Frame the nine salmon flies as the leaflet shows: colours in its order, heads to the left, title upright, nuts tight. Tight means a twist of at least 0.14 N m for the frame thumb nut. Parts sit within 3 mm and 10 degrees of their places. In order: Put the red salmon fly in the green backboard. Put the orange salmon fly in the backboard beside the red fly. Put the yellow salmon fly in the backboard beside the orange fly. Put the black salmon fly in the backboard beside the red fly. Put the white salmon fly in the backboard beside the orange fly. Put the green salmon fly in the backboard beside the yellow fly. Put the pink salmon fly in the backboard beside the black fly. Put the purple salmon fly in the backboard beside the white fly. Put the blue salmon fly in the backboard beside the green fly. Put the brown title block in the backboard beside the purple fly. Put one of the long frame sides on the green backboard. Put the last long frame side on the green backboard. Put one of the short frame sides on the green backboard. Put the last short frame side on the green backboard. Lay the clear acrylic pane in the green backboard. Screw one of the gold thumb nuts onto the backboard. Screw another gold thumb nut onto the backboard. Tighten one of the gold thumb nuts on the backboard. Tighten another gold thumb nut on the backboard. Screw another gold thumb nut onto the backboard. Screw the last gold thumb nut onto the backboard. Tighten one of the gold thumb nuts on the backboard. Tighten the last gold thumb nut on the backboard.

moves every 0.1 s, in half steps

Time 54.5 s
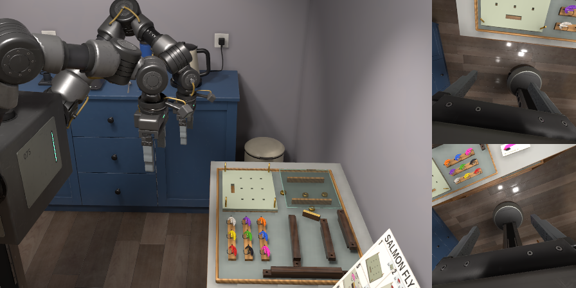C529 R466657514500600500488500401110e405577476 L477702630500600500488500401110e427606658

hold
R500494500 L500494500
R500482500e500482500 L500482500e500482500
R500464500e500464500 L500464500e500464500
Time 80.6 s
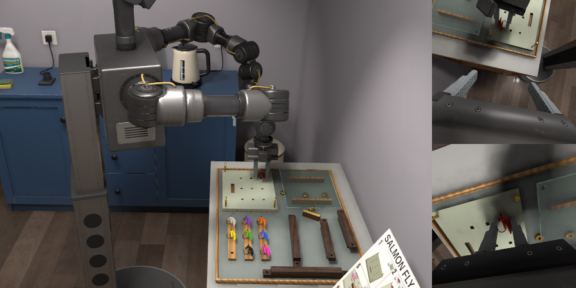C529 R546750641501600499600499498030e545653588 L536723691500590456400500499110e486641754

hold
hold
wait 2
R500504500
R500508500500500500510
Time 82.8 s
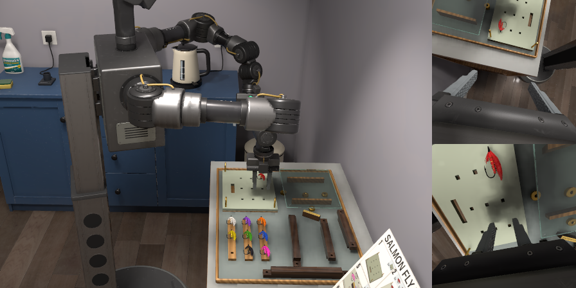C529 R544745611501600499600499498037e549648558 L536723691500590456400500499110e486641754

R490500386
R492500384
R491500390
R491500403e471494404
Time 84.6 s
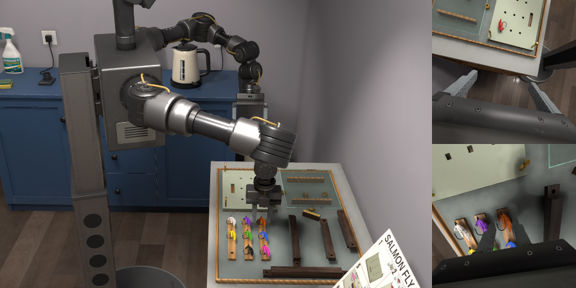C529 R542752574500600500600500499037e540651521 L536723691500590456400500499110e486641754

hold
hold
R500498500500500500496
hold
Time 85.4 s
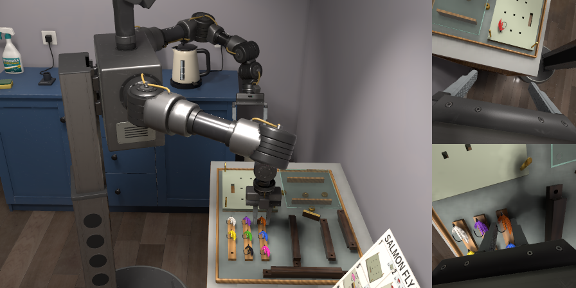C529 R542753574500600500600500499030e540652522 L536723691500590456400500499110e486641754

R500500500
hold
R500498500
R500490500
R500478500
R500468506
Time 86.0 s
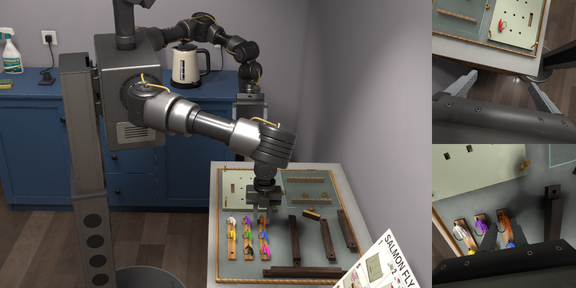C529 R542752574500600500600500499030e540651521 L536723691500590456400500499110e486641754

R500464513
R502472527
R502484540
R505494559e525492558
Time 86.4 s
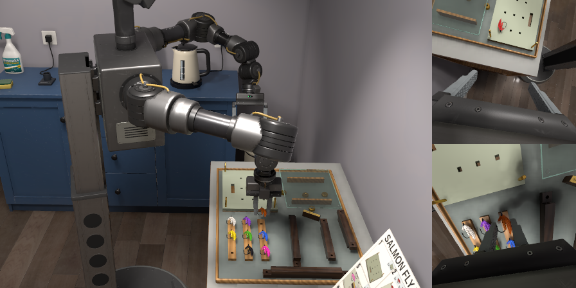C529 R542745578500600500600500499030e541648525 L536723691500590456400500499110e486641754

R508498574
R509500592
R508500603
R509500607
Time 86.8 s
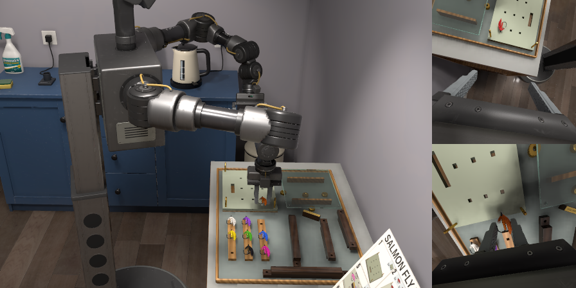C529 R544745595499600500600501499030e547648541 L536723691500590456400500499110e486641754

R509498607
R508500600e510502599
R508500590e505500590
R505506571e501502572
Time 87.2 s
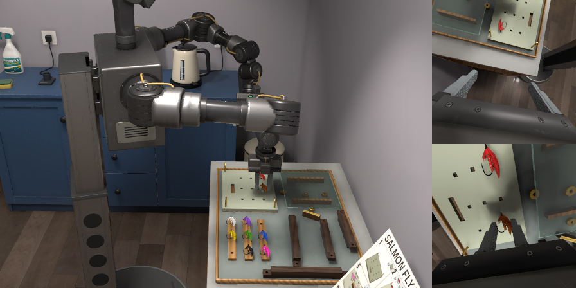C529 R545745613499600500600501499030e549649561 L536723691500590456400500499110e486641754

R505508556
R502508537
R502508524
hold
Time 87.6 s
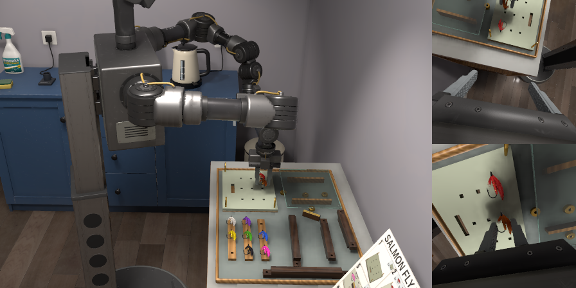C529 R546747623500600500600500499030e549650569 L536723691500590456400500499110e486641754

hold
hold
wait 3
R500504500500498500500
R499508498502494499500
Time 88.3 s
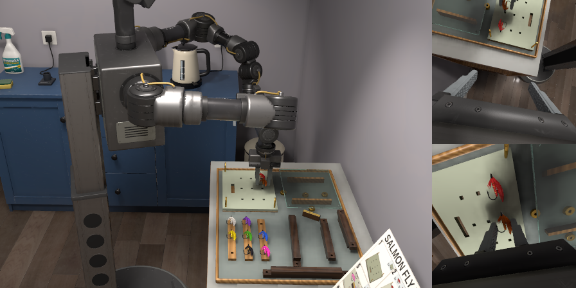C529 R546747624500600500600500499030e549650570 L536723691500590456400500499110e486641754

R499510498
R499510498
R500512500
R500512500
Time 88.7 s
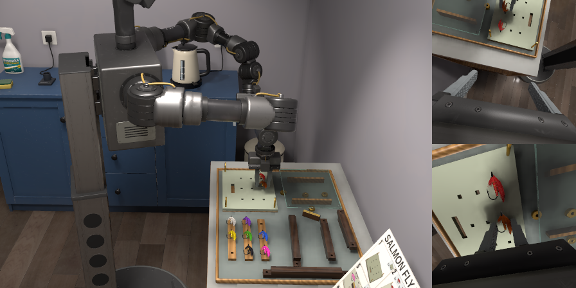C529 R546749624500600501600500502030e548652570 L536723691500590456400500499110e486641754

R500508500
hold
hold
hold
R500504500
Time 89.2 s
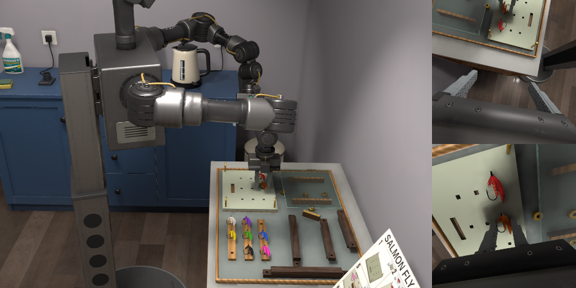C529 R546751624500600501600500502030e548653570 L536723691500590456400500499110e486641754

R500508500500500500510
R500508500500500500506
hold
hold
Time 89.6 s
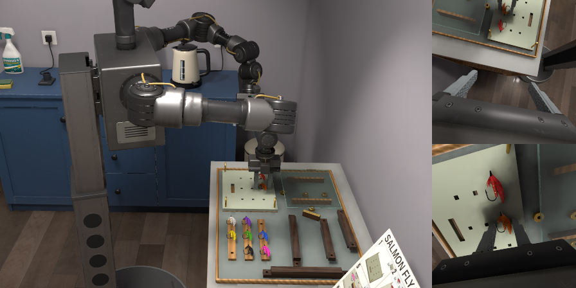C529 R546752624500600501600500502036e548653570 L536723691500590456400500499110e486641754

R500498500
R500490500
R499480498
R496470495
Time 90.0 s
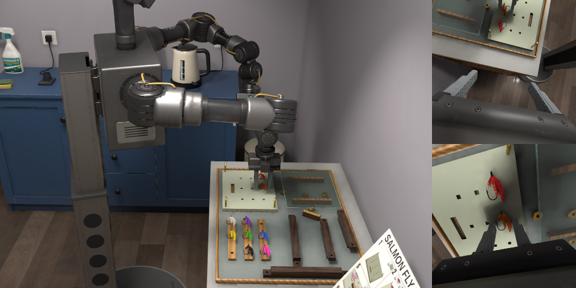C529 R546750624500600501600500502036e548652569 L536723691500590456400500499110e486641754

R494468490
R488476476
R482486460
R475496442
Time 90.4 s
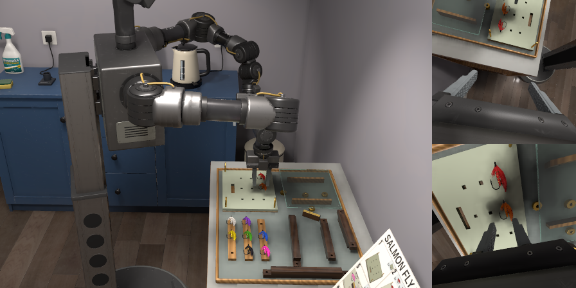C529 R543745618500600501600500502036e549649565 L536723691500590456400500499110e486641754

R471498428500502500500
R462500414e495498423
R457500403e492492416
R454500398e487496407
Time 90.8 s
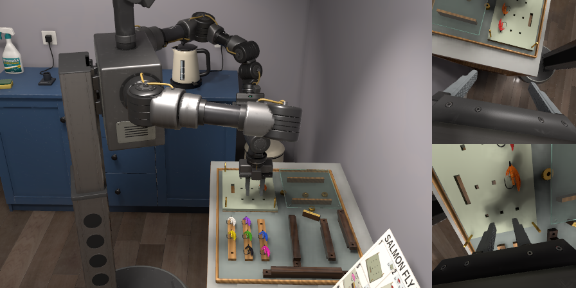C529 R536745601501600501600499501036e548649550 L536723691500590456400500499110e486641754

R454502395498502501500e481502406
R452500396
R452502396
R452500396
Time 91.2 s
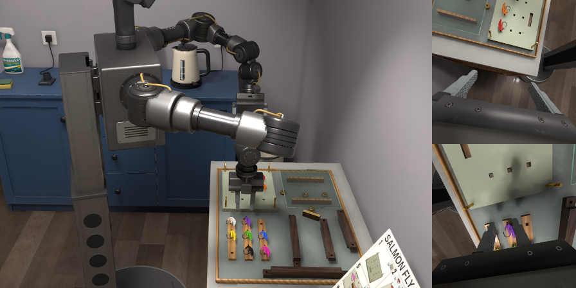C529 R527745581500600501600500500036e544649531 L536723691500590456400500499110e486641754

R455500400
R458500407498502501500
R463500416
R471500431
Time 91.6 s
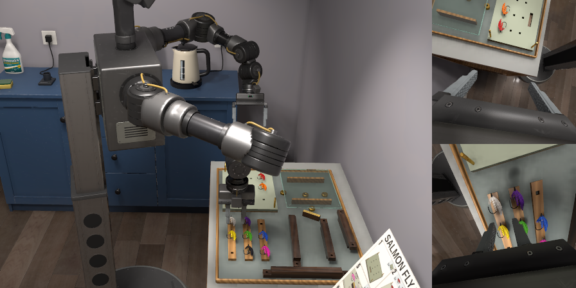C529 R519745563500600500600500499036e534650512 L536723691500590456400500499110e486641754

R476500447500500500500
R483500464
R489500478
hold
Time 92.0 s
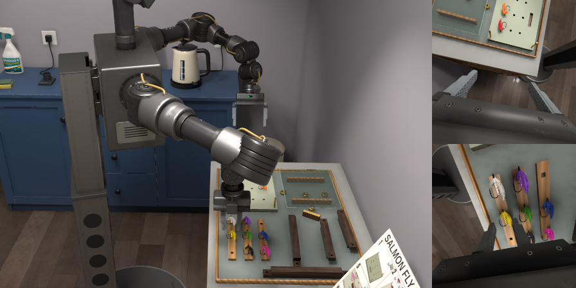C529 R516745556500600500600500499036e527650502 L536723691500590456400500499110e486641754

R497500497
R500500500
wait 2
R504516499e501506504
R506532498e501514507
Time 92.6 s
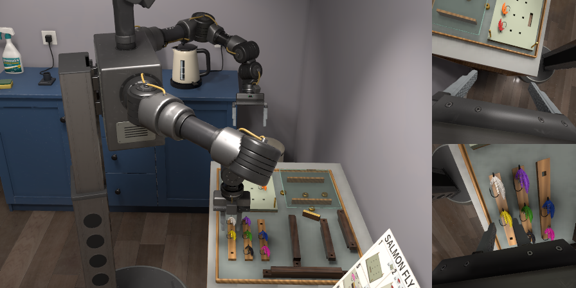C529 R516746556500600500600500499036e527650502 L536723691500590456400500499110e486641754

R506540498
R503532497
R500518500
R500506500
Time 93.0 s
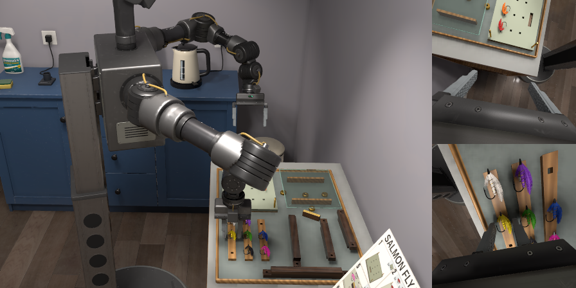C529 R517753556500600500600500499036e527654503 L536723691500590456400500499110e486641754

hold
R500500500500498500496
hold
R499500498500500500500
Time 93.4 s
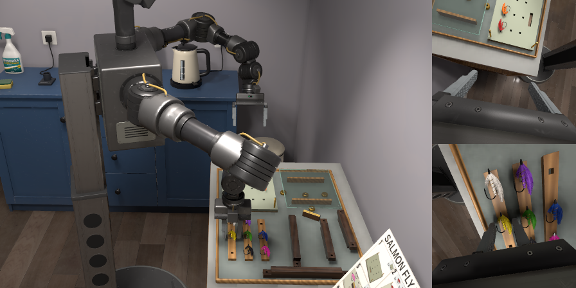C529 R517753556500600500600500500035e527654503 L536723691500590456400500499110e486641754

R500500500500502500496
hold
R500500500500500500496
hold
hold
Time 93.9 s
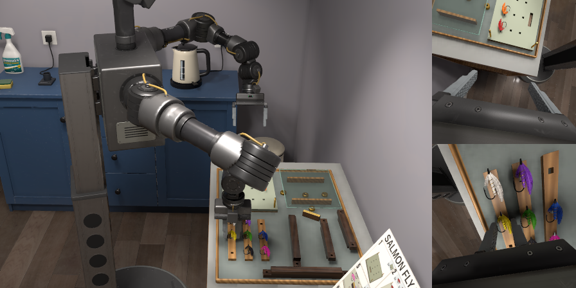C529 R517753556500600500600500499030e527654502 L536723691500590456400500499110e486641754

R500498500
R500486500
R500474503
R504460507
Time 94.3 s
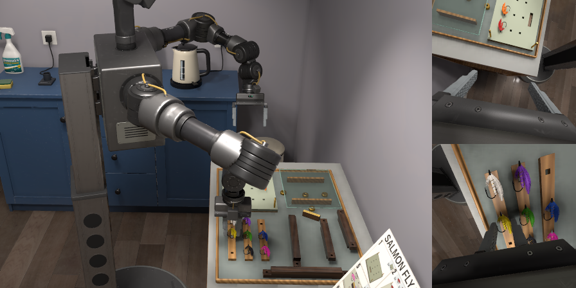C529 R517749556500600500600500499030e527653502 L536723691500590456400500499110e486641754

R507452515
R517462530
R526480546
R537494566
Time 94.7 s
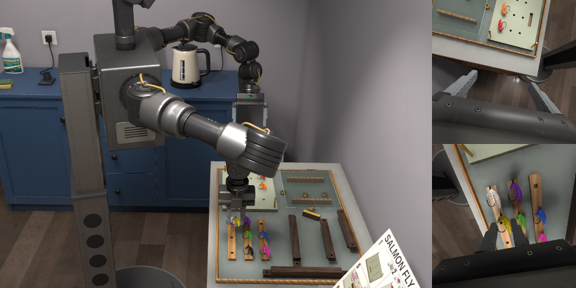C529 R521743562500600500600500499030e531648507 L536723691500590456400500499110e486641754

R546500579
R554500593e554490596
R557500599
R559498605
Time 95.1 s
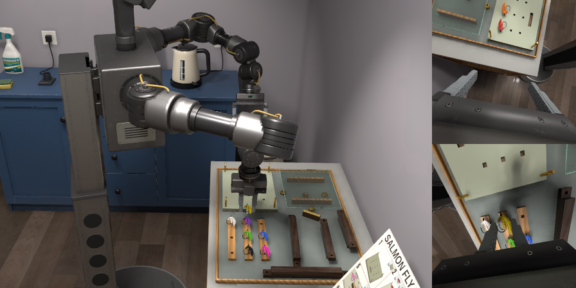C529 R531743580500600500600500499030e541647525 L536723691500590456400500499110e486641754

R559498605500500500500
R557500599
R552502590
R543510576
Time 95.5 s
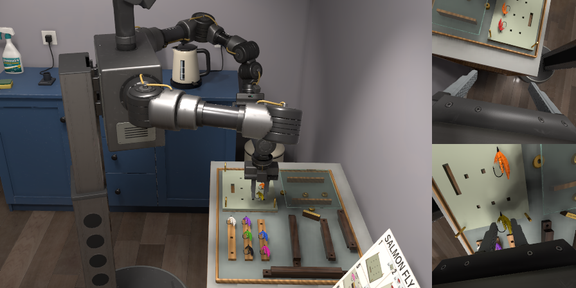C529 R541743597499600500600501499030e547647544 L536723691500590456400500499110e486641754

R533516558
R522520539
R515516524
R506510510
